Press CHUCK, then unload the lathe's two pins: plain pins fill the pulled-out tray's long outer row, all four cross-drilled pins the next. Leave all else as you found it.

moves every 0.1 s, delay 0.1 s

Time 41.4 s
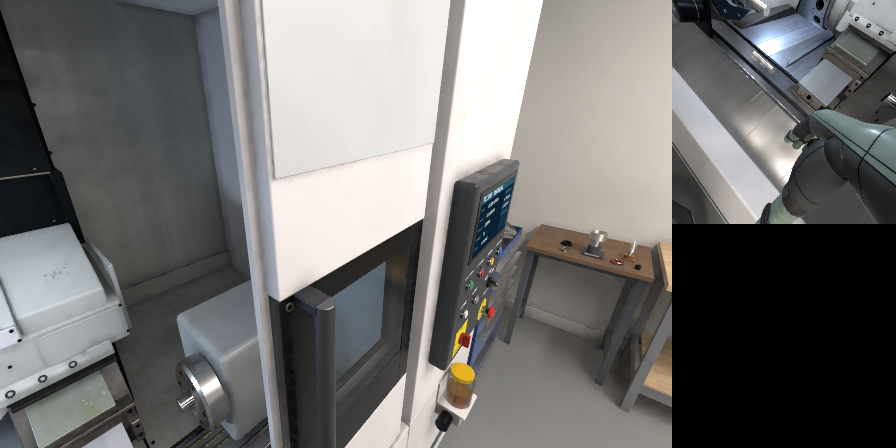C523 R449722315501599485408507538115t519487648i527625649m505626650r484626645e487679233 E433522

R500502497
hold
hold
B498500502
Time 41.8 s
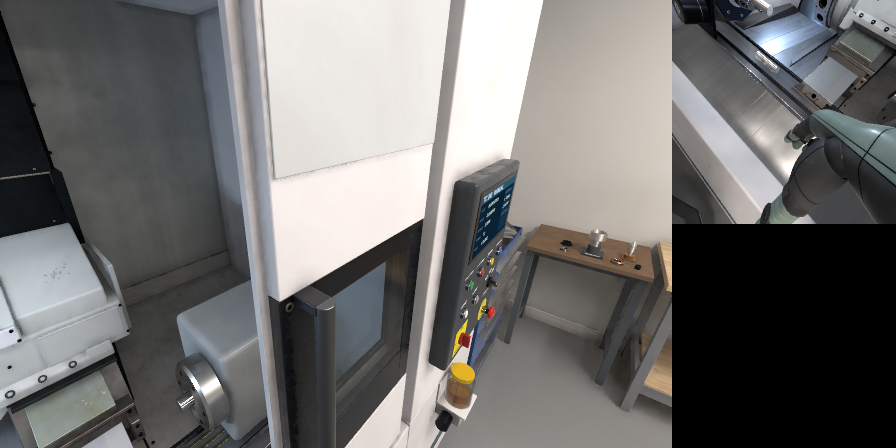C523 R449723312502599483408508538115t519487648i527625649m505626650r484626645e487679231 E433522

B493500508
B485500517
B477499527
B469499535
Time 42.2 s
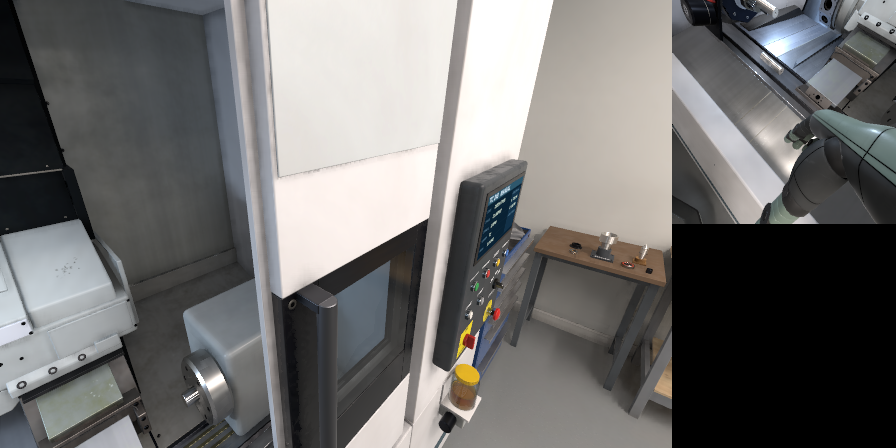C523 R450723312502598483408508538115t519487648i527625649m505626650r484626645e487679231 E433522

R501499499 B463499541
B457498548
R500500499 B452498555
R500500499 B448497559
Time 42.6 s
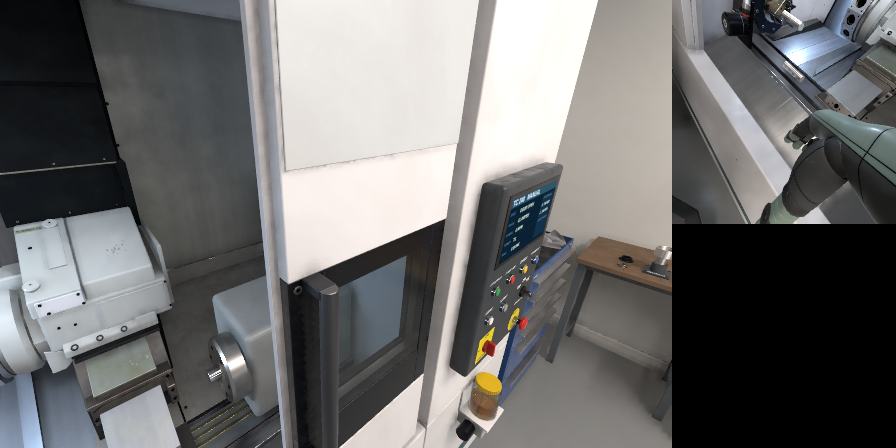C523 R449723312502598483408508538115t519487648i527625649m505626650r484626645e488679231 E433522

B445497562
B443497563
B443496564
B443496566
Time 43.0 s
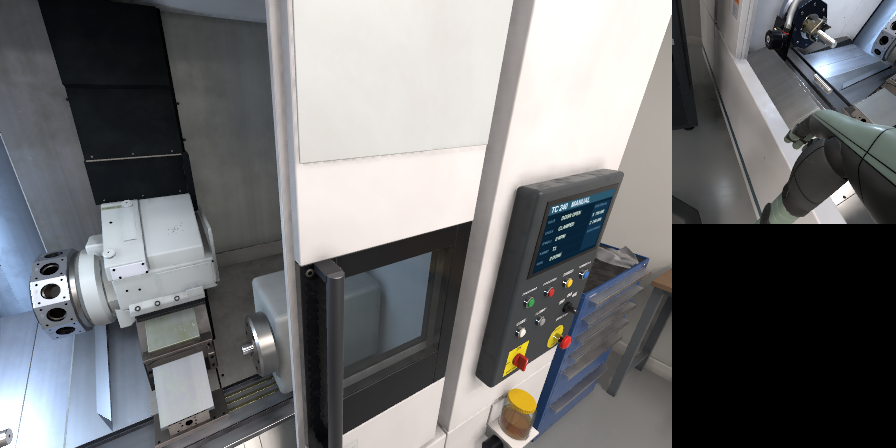C523 R449723312502599483408508538115t519487648i527625649m505626650r484626645e487679231 E433522

B444497561
B447497558
B451497556
B455497550
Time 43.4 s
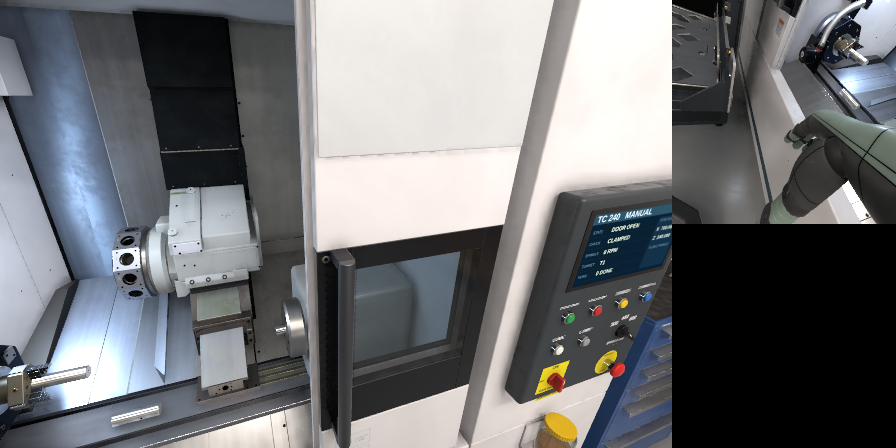C522 R449723312502599483408508538115t519487648i527625649m505626650r484626645e487679231 E433522

B461498542
B468498535
B475499527
B482499518
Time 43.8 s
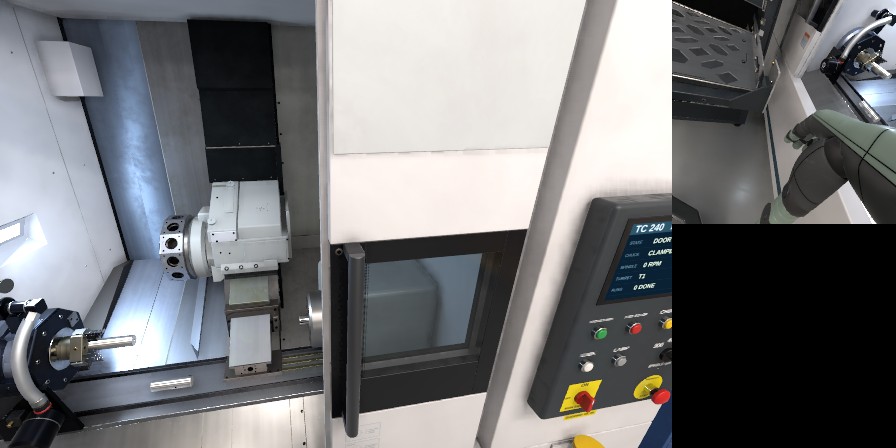C522 R449723312501599483408508538115t519487648i527625649m505626650r484626645e486679231 E433522

R500500501 B490499510
hold
B501499497
R499501501 B501499491
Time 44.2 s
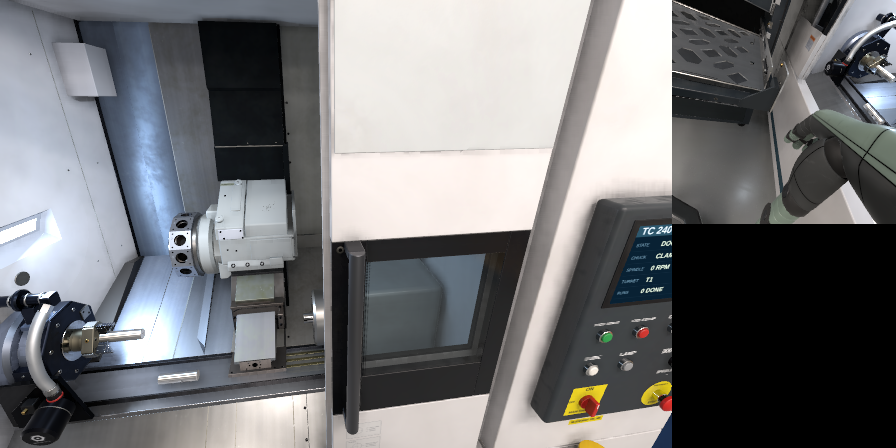C523 R449723312501599483408508538115t519487648i527625649m505626650r484626645e487679231 E433522

B500499485
B500499479
B500499473
B500499468
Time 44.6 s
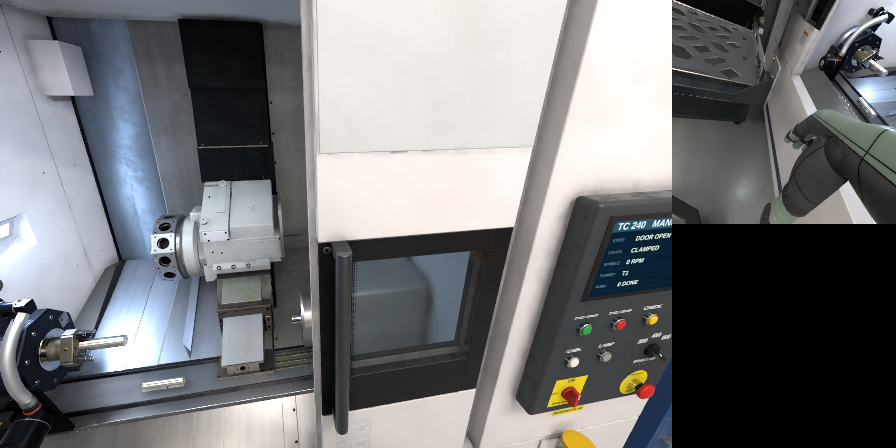C523 R449723313502599483408508538115t519487648i527625649m505626650r484626645e487679231 E433522

B500499462
B500499457
R501500500 B500499453
B500499449
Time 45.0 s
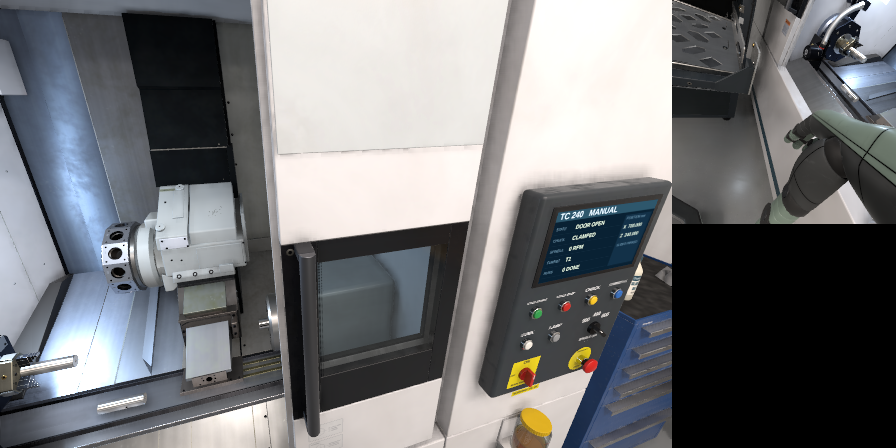C523 R449723312502599483408508538115t519487648i527625649m505626650r484626645e487679231 E433522

B500499445
B499499442
B499499439
B500499436
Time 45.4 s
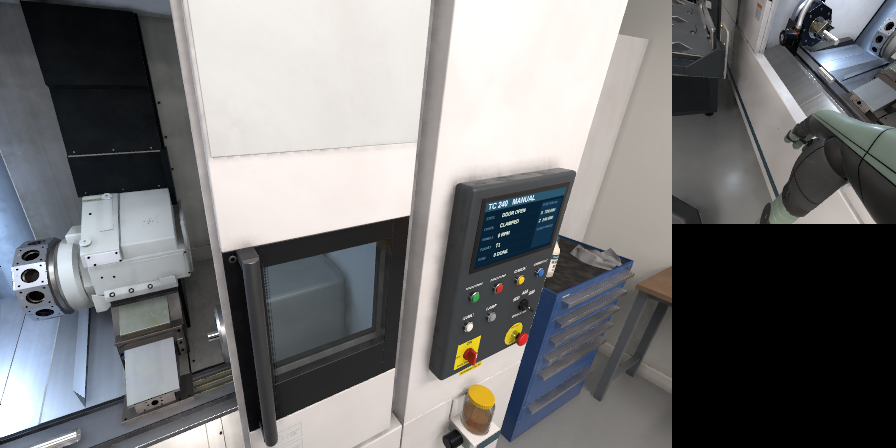C523 R450723312502599483408508538115t519487648i527625649m505626650r484626645e487679231 E433522

B500499434
R500500501 B499499433
B499499431
B499499430
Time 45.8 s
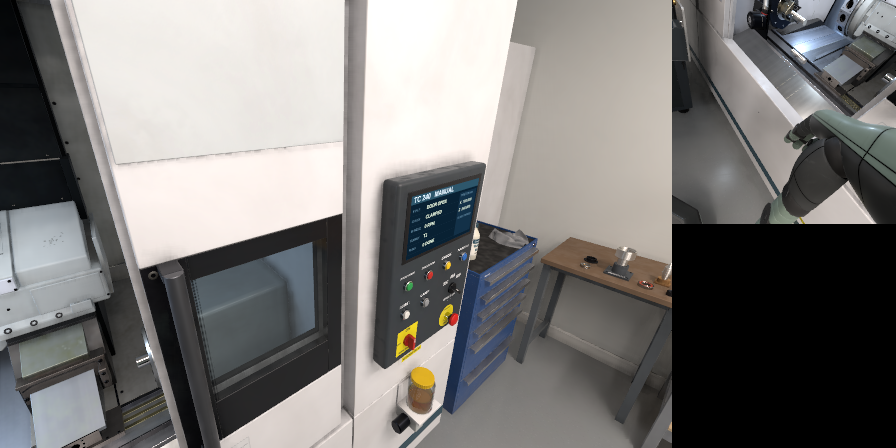C523 R450723313502599483408508538115t519487648i527625649m505626650r484626645e487679231 E433522

B499499431
B499499431
B499499432
B499499434
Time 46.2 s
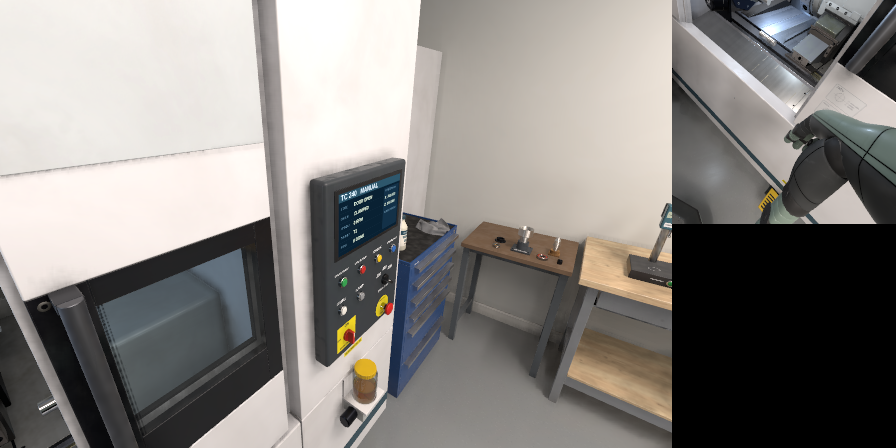C523 R450723313501599483408508538115t519487648i527625649m505626650r484626645e487679231 E433522

B499499435
B499499437
B499499440
B499499443
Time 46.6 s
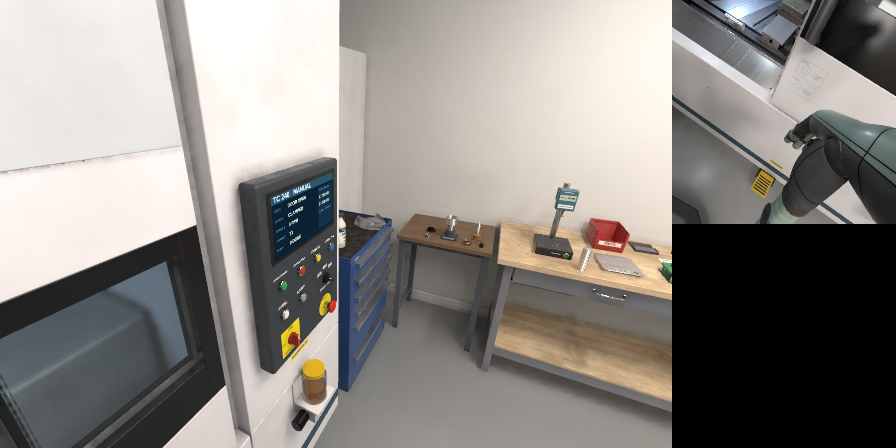C523 R450723313501599483408508538115t519487648i527625649m505626650r484626645e487679231 E433522

B499499447
B499499451
B499499455
B500499459
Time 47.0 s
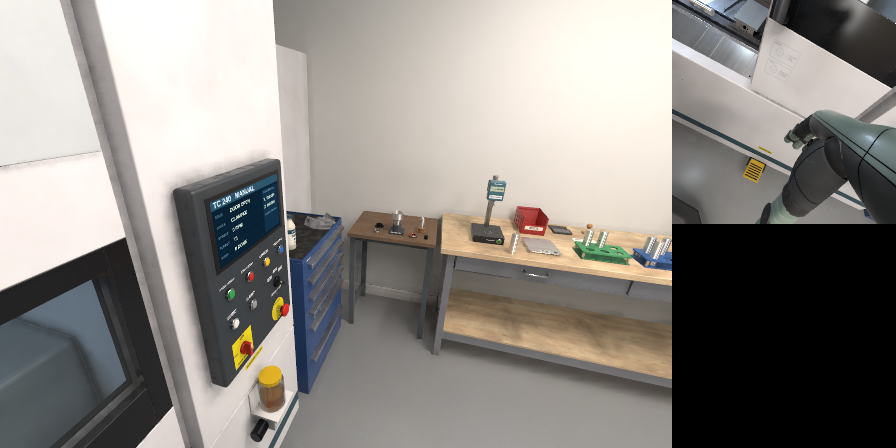C523 R450723313501599483408508538115t519487648i527625649m505626650r484626645e487679231 E433522

B500499464
R499500499 B499499470
B499499475
B499499480
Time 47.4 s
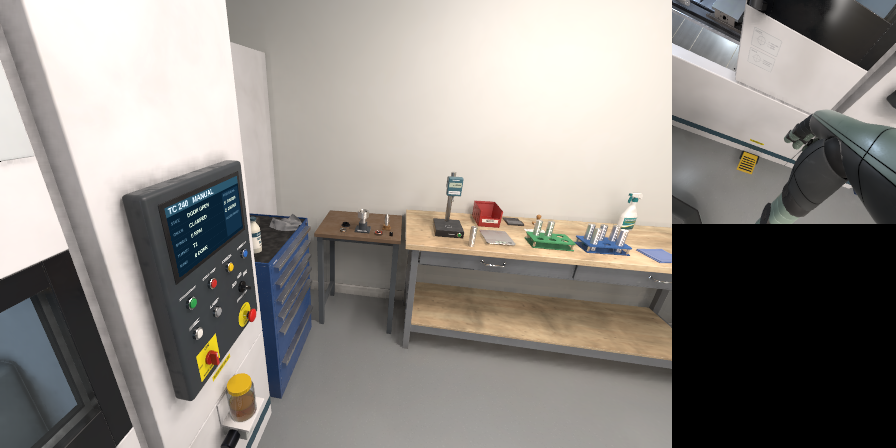C523 R450723312502598483408508538115t519487648i527625649m505626650r484626645e487679231 E433522

B500499486
R499500500 B500499491
hold
hold
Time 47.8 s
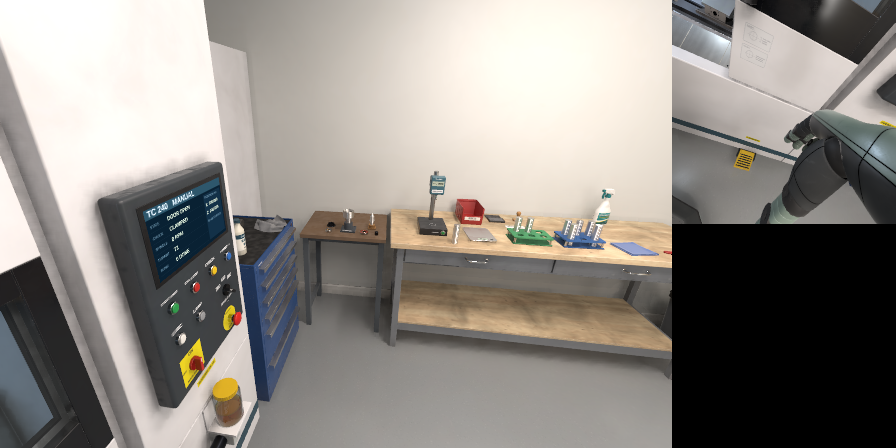C523 R449723312501599483408508538115t519487648i527625649m505626650r484626645e487679231 E433522

hold
R500501500 B500500500
R500506500e500506500
R500514500e500514500
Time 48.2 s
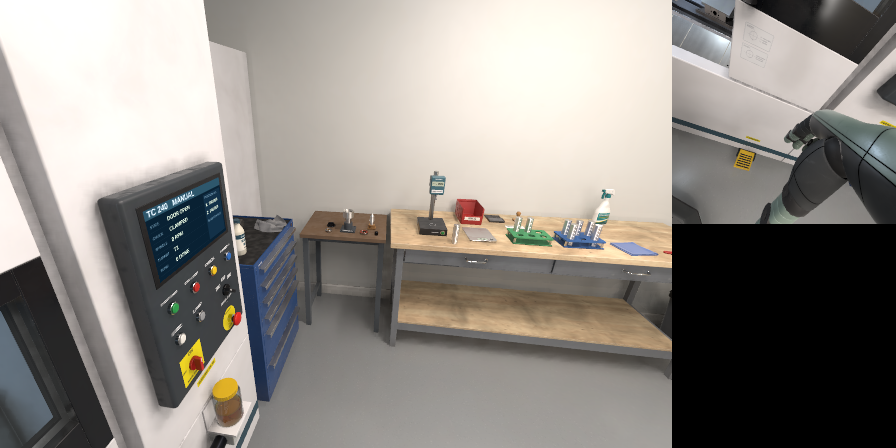C523 R449724313502599483408508538115t519487648i527625649m505626650r484626645e487679231 E433522

R500521500e500520500
R500525500e500521499
R500525500e500521499
R500522500e500521500
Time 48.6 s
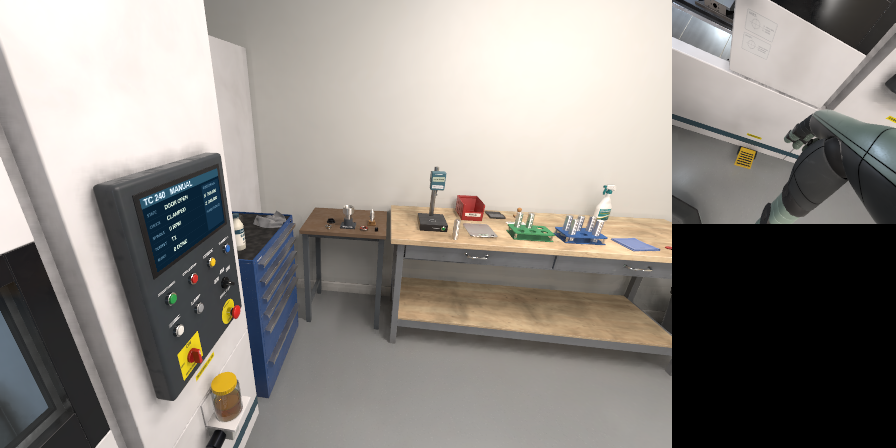C523 R449725312502599483408508538115t519487648i527625649m505626650r484626645e487679231 E433522

R500520500e500521500
R500519500e500521500
R500515500e500521501
R500507500e500513501
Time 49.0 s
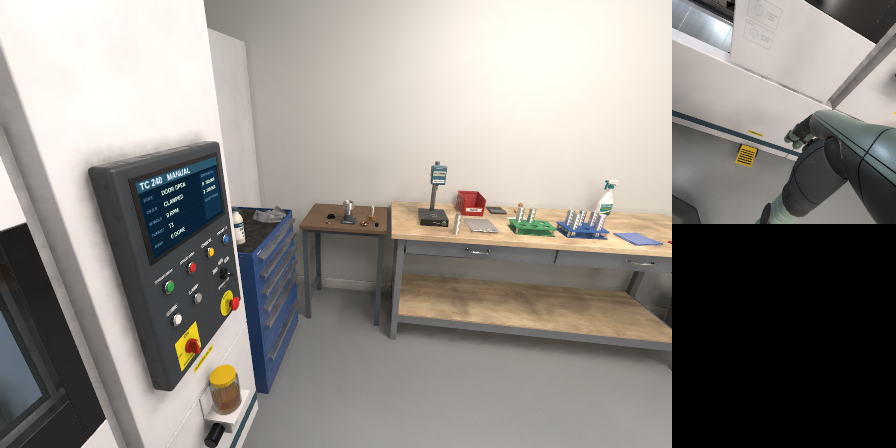C523 R449724312502599483408508538115t519487648i527625649m505626650r484626645e487679231 E433522

hold
hold
hold
hold
hold
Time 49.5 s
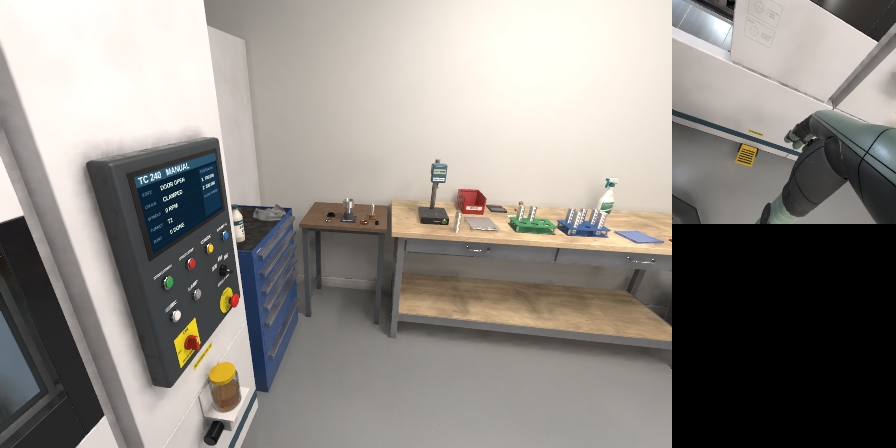C523 R449723313502599483408508538115t519487648i527625649m505626650r484626645e487679231 E433522

Rt517510503i501507497m500503500
Rt554542497i503521490m500516497r499508498
Rt571578478i505538476m500532491r498521492
Rt551602453i506539473m501544481r495538479
Rt504597444i505530474m501540477r495535477
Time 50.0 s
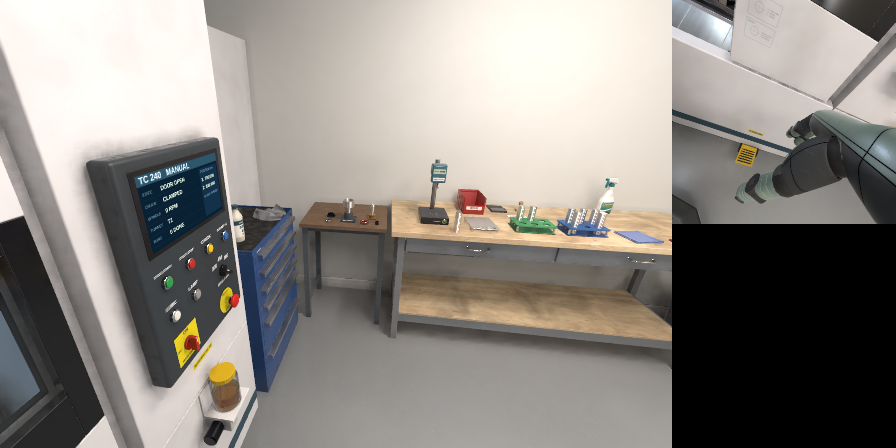C523 R449723312502599483408508538091t585540638i531651636m505650645r482641641e487679231 E433522

Rt478564461i503514486m501522485r497519486
Rt479528483i501505494m500508492r498507493
Rt489506499i501497503m500493505r499500500
Rt493493511i502485514m500447525r500480513
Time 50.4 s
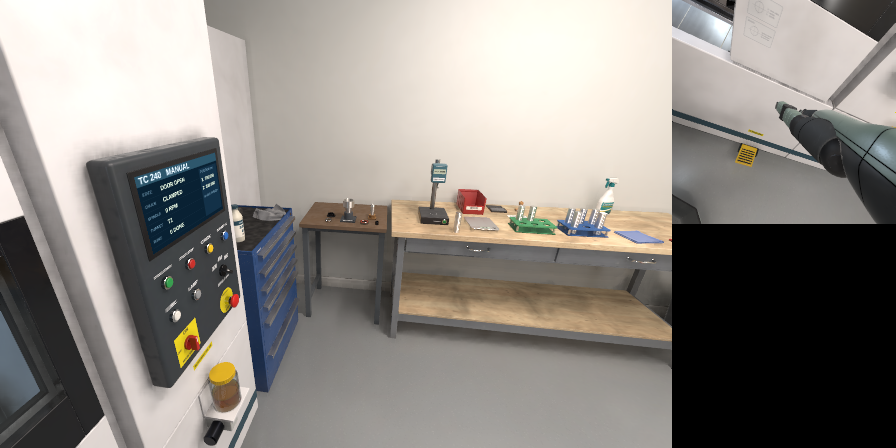C523 R449723312502599483408508538037t576620591i535671617m506680626r478668622e487679231 E433522

Rt487484518i502475520m500387505r505416519
Rt477478519i502469521m501381451r509381477
Rt476481511i501479513m502425428r508405436
Rt480490505i501489506r504458436
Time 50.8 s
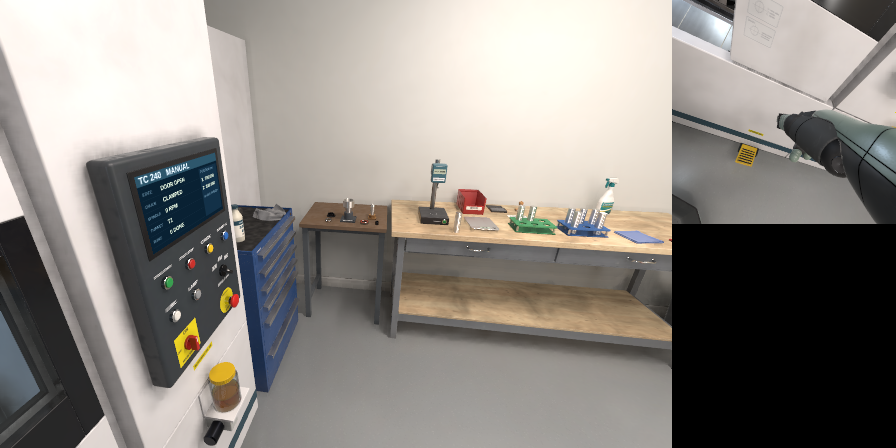C523 R449723312502599483408508538000t560606609i537647637m506569632r482586640e487679231 E433522

Rt491495500i500493503
Rt497497501m500500495r500500492
R500500501t500497502r500501494
R498496507500502501500t500497501i500499501
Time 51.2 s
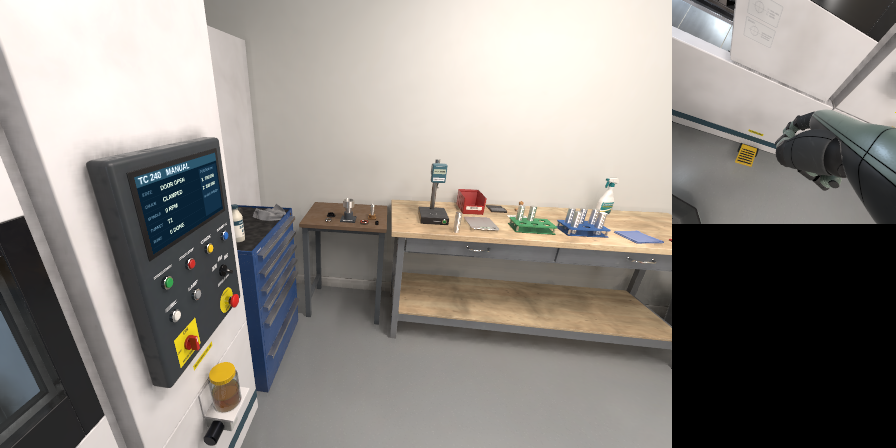C523 R449723313502599483408508538000t541596612i537633644m507548578r486544576e487679231 E433522

R496491516500504503500
R493485526500506505500
R491480534499509506500
R491476539499510507500
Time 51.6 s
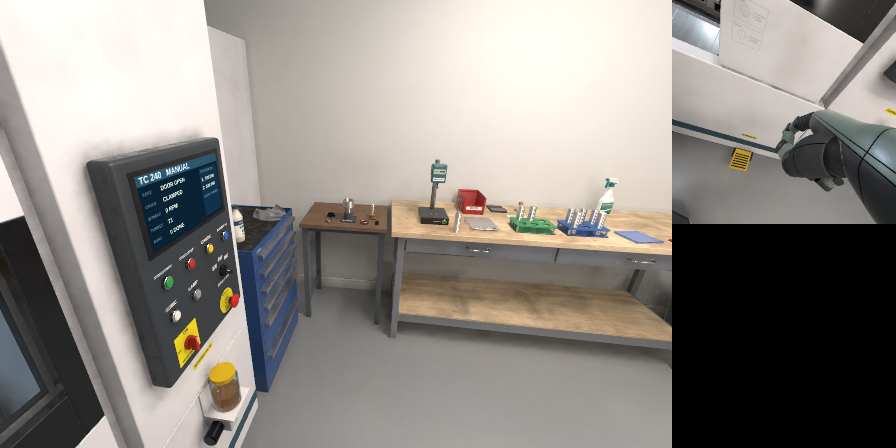C523 R447718321495598483411503545000t541593613i537632645m507548577r487545571e486679240 E433522

R491473542499510508500
R492471543499511508500
R492470543499511508500
R492470542500510508500
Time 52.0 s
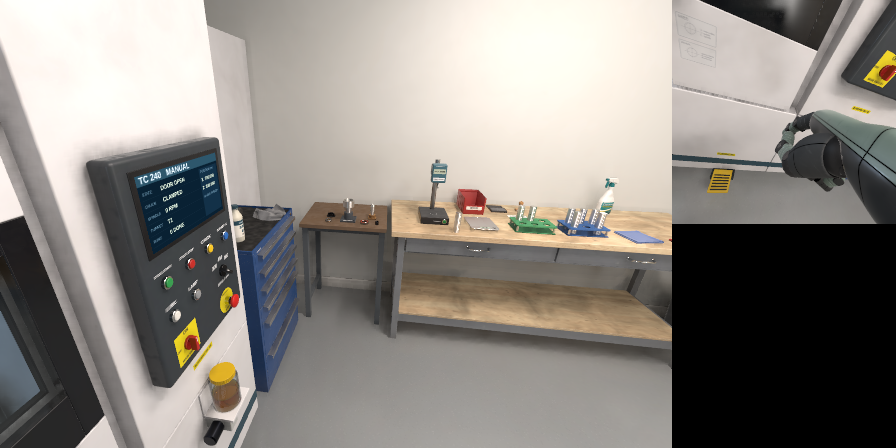C523 R442706340481597482419495559000t541593613i537632645m507548577r487545571e485677255 E433522

R492470541500510508500
R493470541499511509500
R493470541499511509500
R493470542500510508500
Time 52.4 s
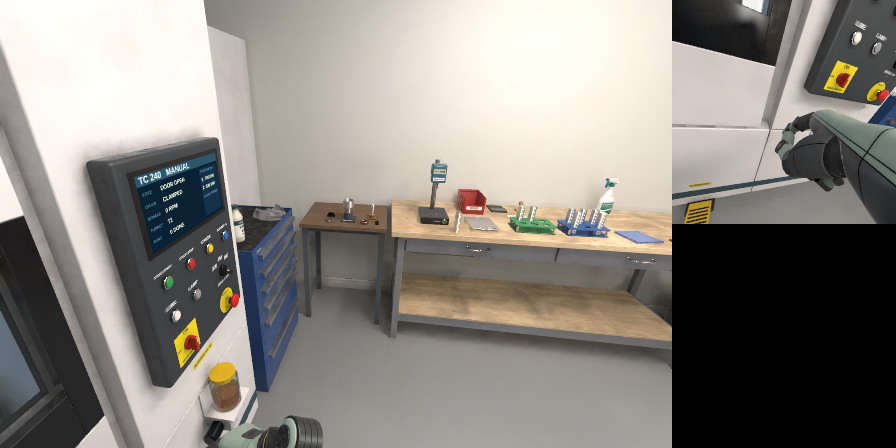C523 R438694356468593484429487569000t541593613i537632645m507548577r487545571e485673266 E433522

R493470542500510508500
R492470541499511509500
R492470541499511509500
R493470540499510508500
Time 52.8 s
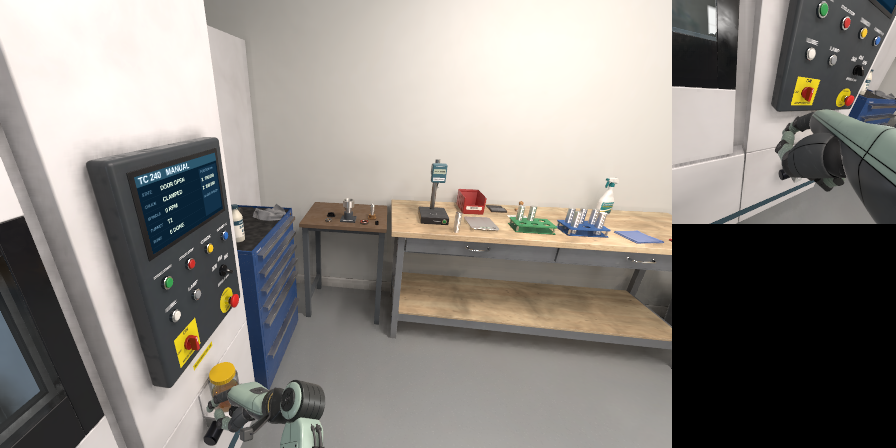C523 R435681374454588488442481579000t541593613i537632645m507548577r487545571e485668279 E433522

R493469540499510508500
R492469540499511509500
R492469540499511509500
R492469540500510508500
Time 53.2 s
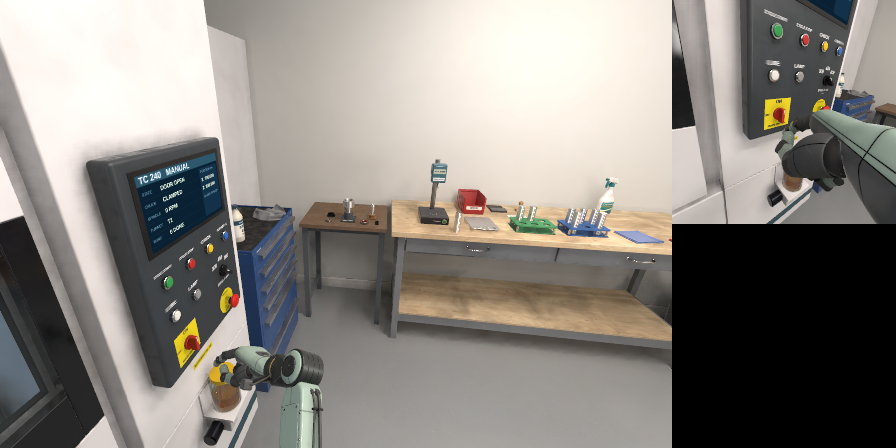C523 R431667393442581493458477588000t541593613i537632645m507548577r487545571e484660292 E433522

R492468540500510508500
R492468539499511509500
R492468538499511509500
R493468538499511509500
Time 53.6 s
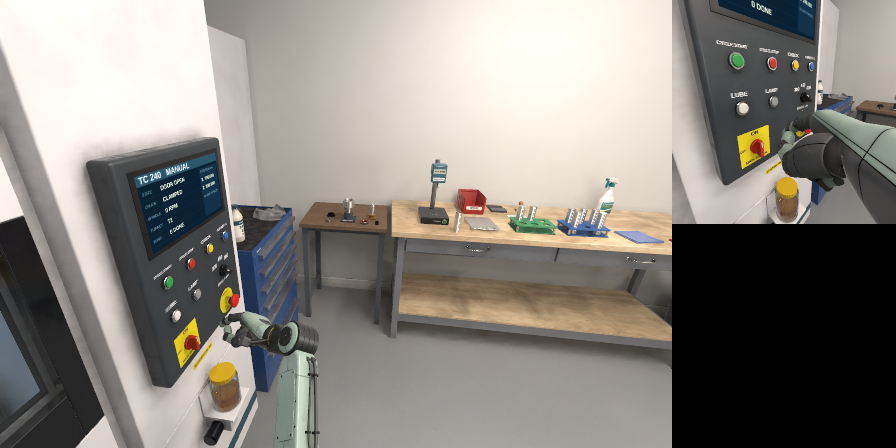C523 R427652411431573501475475593000t541593613i537632645m507548577r487545571e482651303 E433522

R493468538499511509500
R493468538499511509500
R493467538499511509500
R492467536500511509500
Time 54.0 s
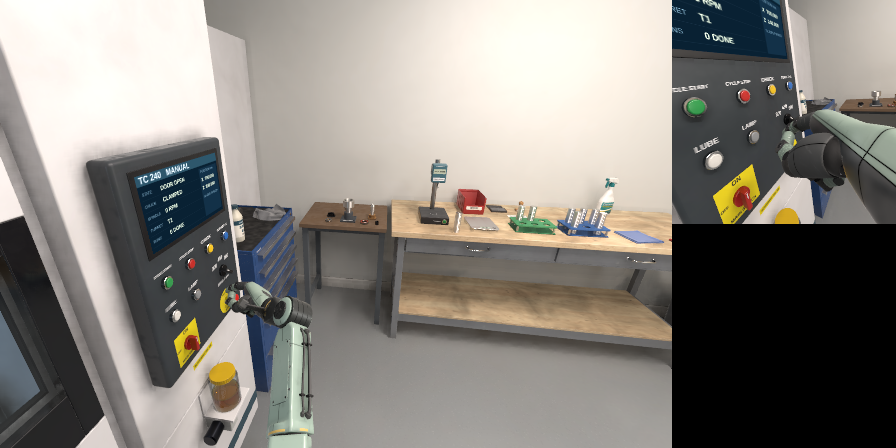C523 R423636430422561511495476597000t541593613i537632645m507548577r487545571e479636315 E433522

R489469535500511508500
R485474529499509507500
R481480523500507505500
R480489515500505503500
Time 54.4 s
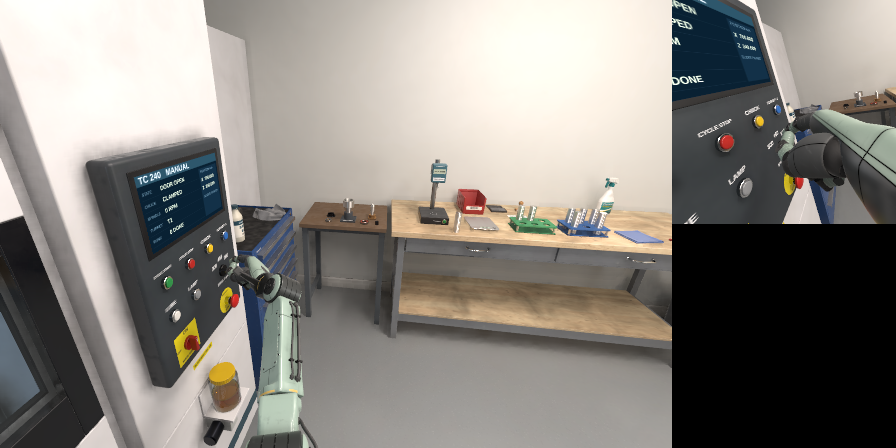C523 R419623444417552520509478597000t541593613i537632645m507548577r487545571e476626321 E433522

R481495507
R489500502
R496500500501501500500
hold
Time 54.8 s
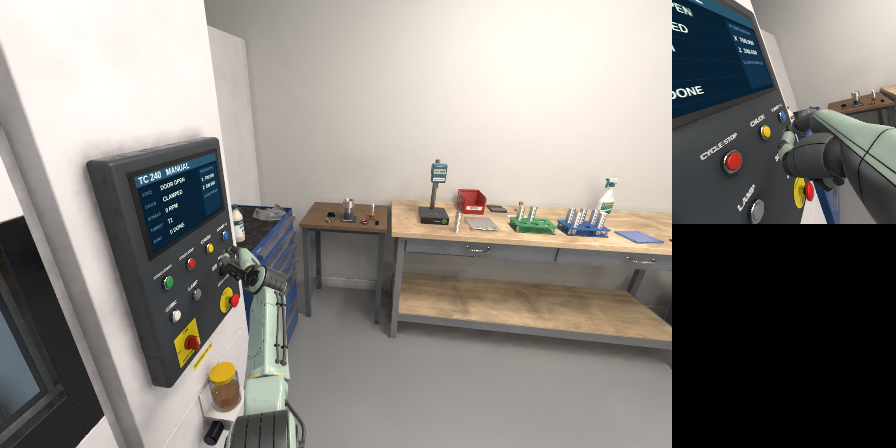C523 R412620448417550523514478597000t541593613i537632645m507548577r487545571e472621323 E433522

hold
R492498505
R484496509
R481496508
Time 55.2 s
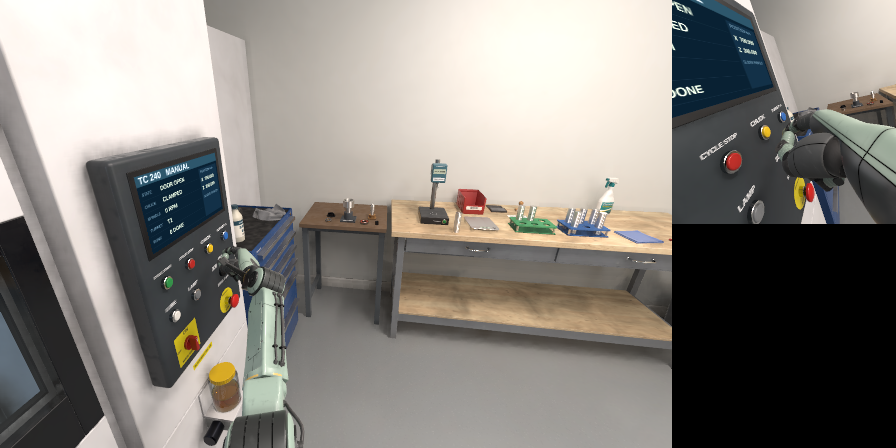C523 R410620449417550524514478596000t541593613i537632645m507548577r487545571e470620324 E433522

R483499504
R486499502
R489500501
R491499502
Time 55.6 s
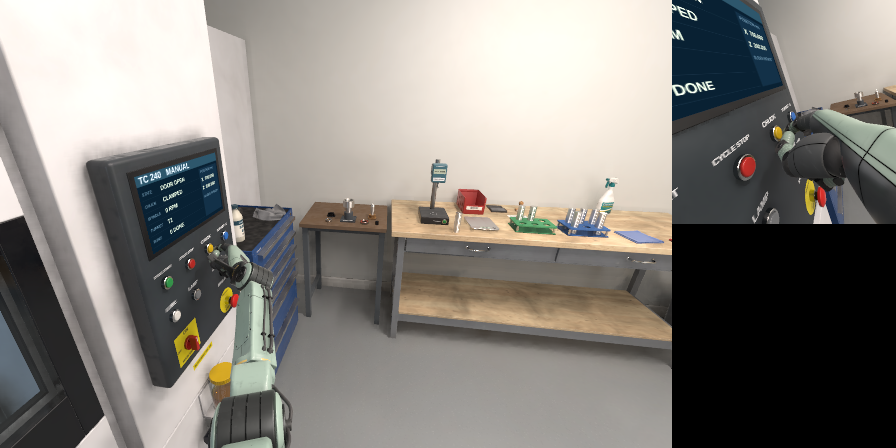C523 R402619452417550524514478596000t541593613i537632645m507548577r487545571e466612326 E433522

R492500502
R493500501
R493500500
R493500500
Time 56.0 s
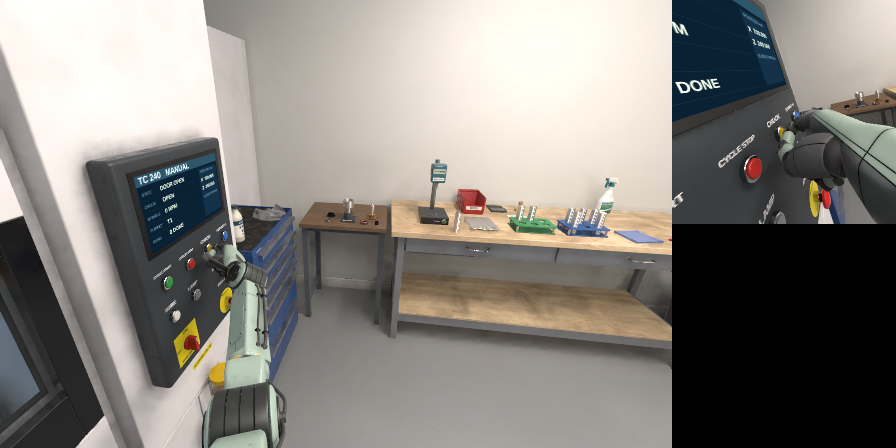C523 R400619452417550525515478596000t541593613i536632645m507548577r487545571e465610326 E433522

R495501500
R503501498i502499500
R514501496i503499500
R526500493
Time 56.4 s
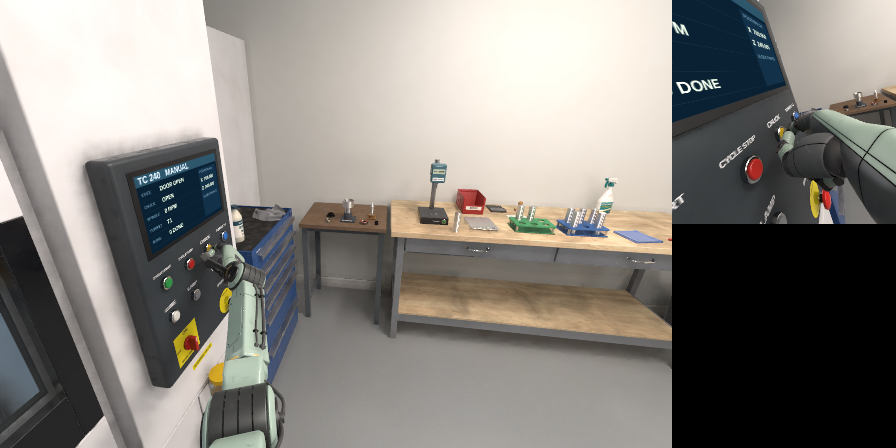C523 R400619452417549525516477596000t541593613i536633645m507548577r487545571e465611326 E433522

R535499489i501499500
R542499484i499500500
R542500479
R538501474
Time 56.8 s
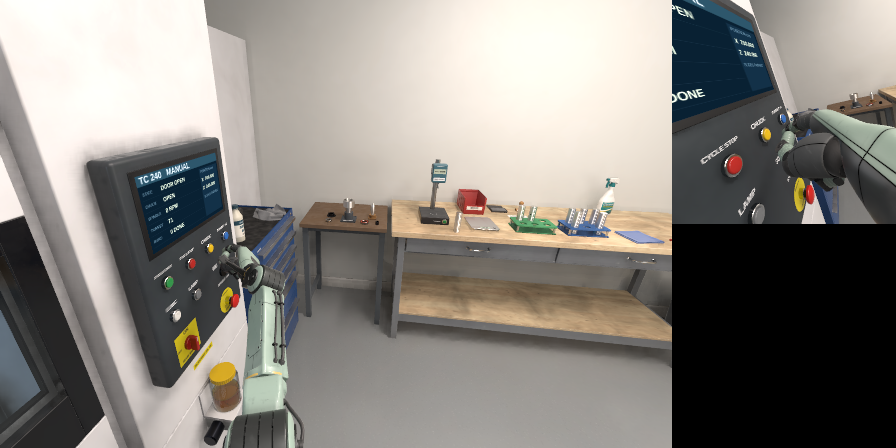C523 R416619447417550525515477596000t541593613i538631645m507548577r487545571e475626321 E433522

R532500471
R523500473
R514500479
R507500489
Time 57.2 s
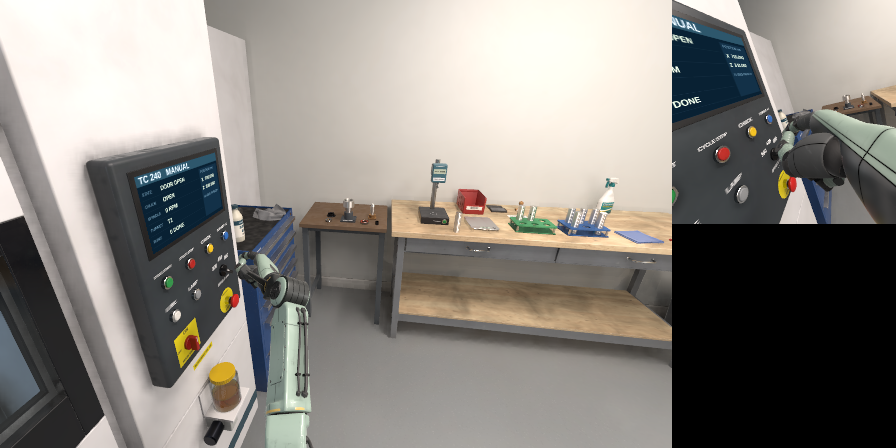C523 R429619435417550525515477596000t541593613i537632645m507548577r487545571e480638314 E433522

hold
hold
hold
hold
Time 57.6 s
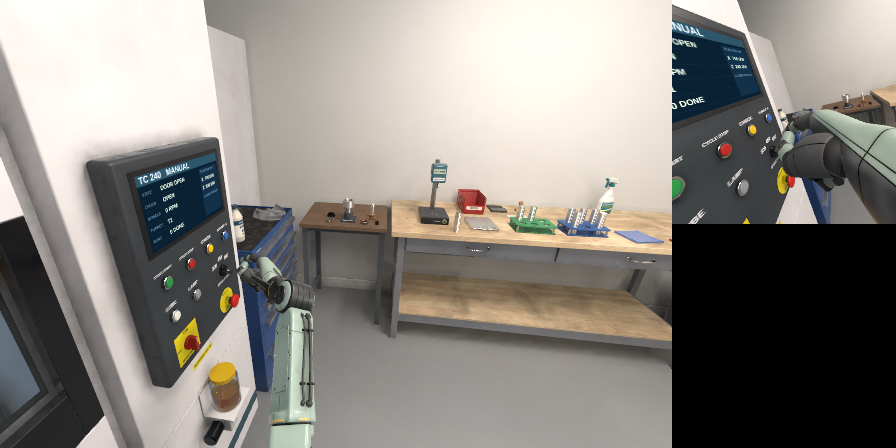C523 R430619433417550524515477596000t541593613i537632645m507548577r487545571e481639313 E433522

Rt500493509i499499501m500499505
Rt496469527i497497502m499501527r500501502
Rt489425538i495495504m499531562r500502505
Rt482412527i495494504m501569565r500501505
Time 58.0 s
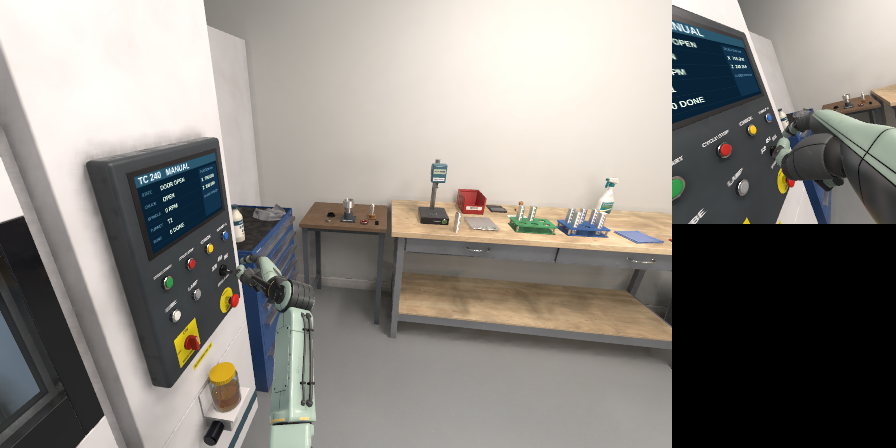C523 R430619434417550524514478596000t540576631i535630646m507546594r487545572e481638314 E433522

Rt485436510i497496502m501567543r500501505
Rt488459495m501544512r500502505
Rt494481495i499500500m501522500
hold
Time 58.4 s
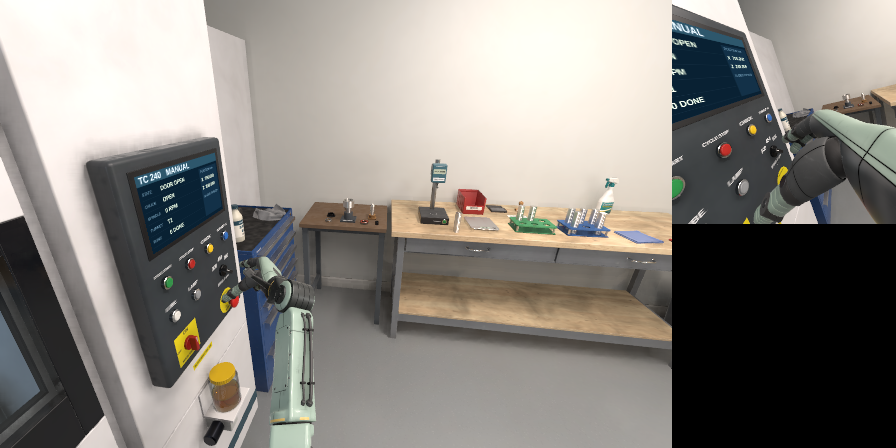C523 R430619434417550524514478596105t522495650i531622650m508616650r487548579e481638314 E433522

Ri500503499
hold
hold
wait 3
E508502
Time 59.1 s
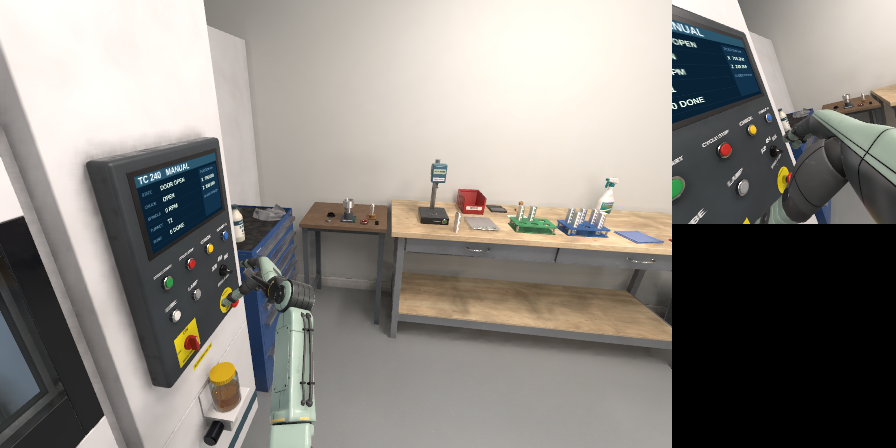C523 R430619434417550524514478596115t520487647i531624650m508626650r486548580e481638314 E433522

E526508
E552516
E580525
E607533
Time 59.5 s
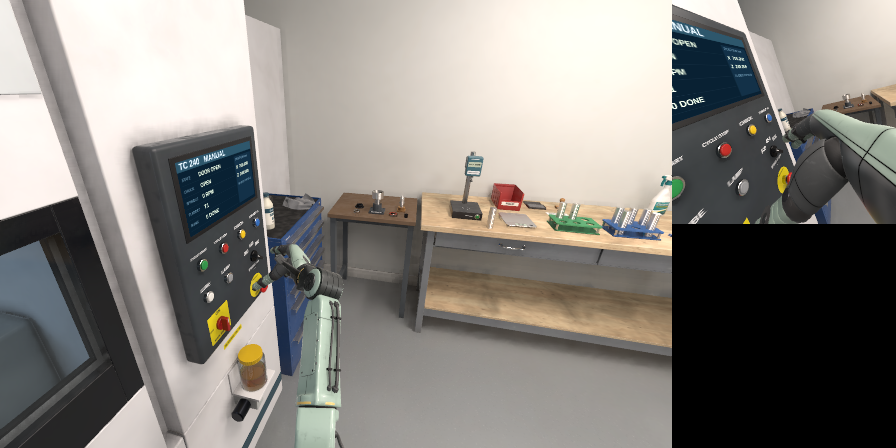C526 R469618443423550539532478592115t520487647i531624650m508626650r486548580e497637315 E443525

E630541
E649546
E662550
E669553
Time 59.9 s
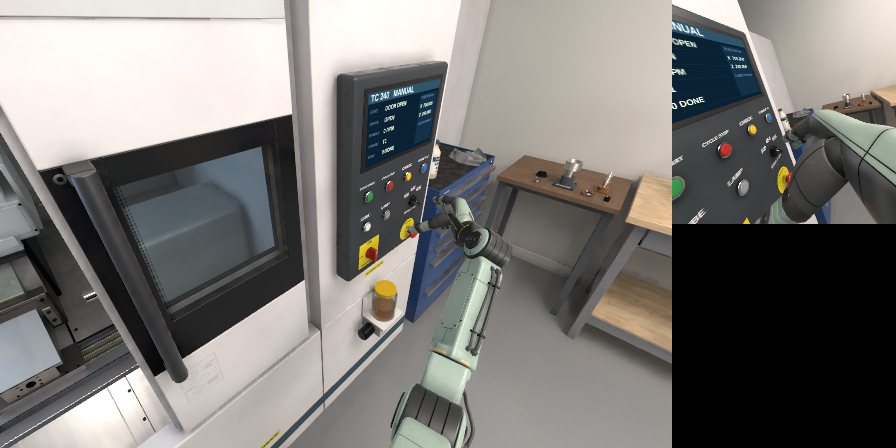C535 R580614430452550572573478564115t520487647i531624650m508626650r486548580e541634305 E473535

E669553
E662551
E650547
E631541
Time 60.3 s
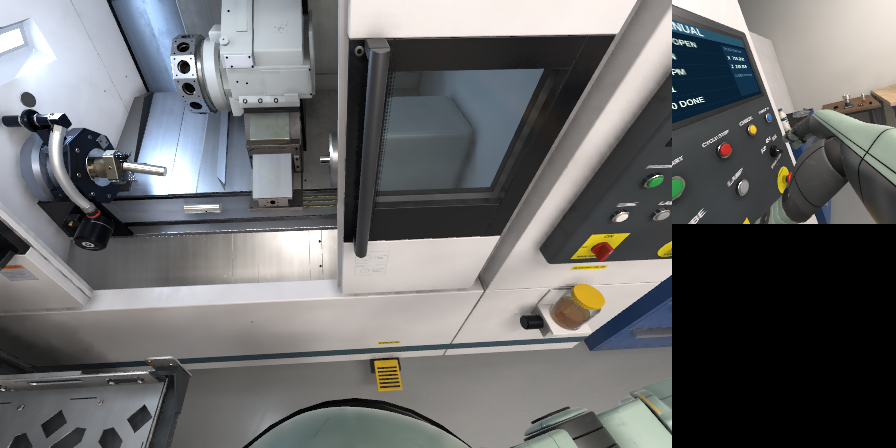C550 R700609311519550585597478491115t520487647i531624650m508626650r486548580e584628253 E520549

E608534
E581525
E550516
hold
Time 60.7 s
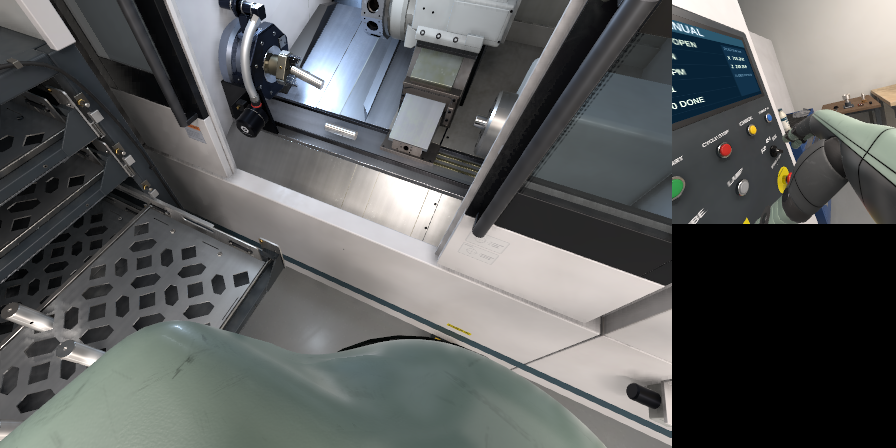C556 R716607232549550571587478456115t520487647i531624650m508626650r486548580e586626221 E542556

hold
hold
hold
hold
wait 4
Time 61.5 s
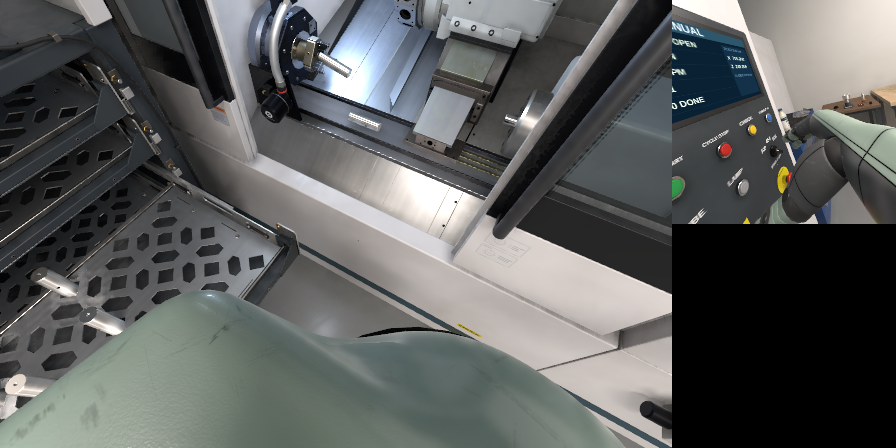C558 R715606221553550569584478451115t520487647i531624650m508626650r486548580e585626217 E545557

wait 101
R494504507499499500500t500506501i500499500m500499500
R488509516498498501500t500510501i500496500m500495500
R481514525496498501500t499512501i500493500m500492500
R474516531495497500500t499512500i500493499m500490500
R469519535495497501500t500511500i500494498m500489500
